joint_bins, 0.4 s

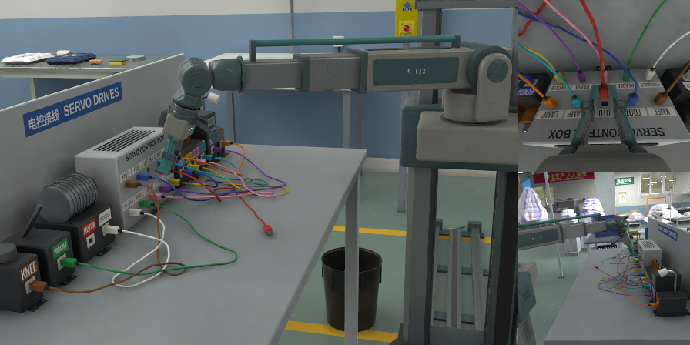R joints 60 92 115 115 -11 -73 32, 394 -684 117, 0 -37 -93, 100 0 0, 14. Torso joints 634. Base. Camera 1701 -56 537, -91 -28 -30, -28 96 -4

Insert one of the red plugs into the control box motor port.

130 128 131 131 129 128 126 0 128 128 128 128
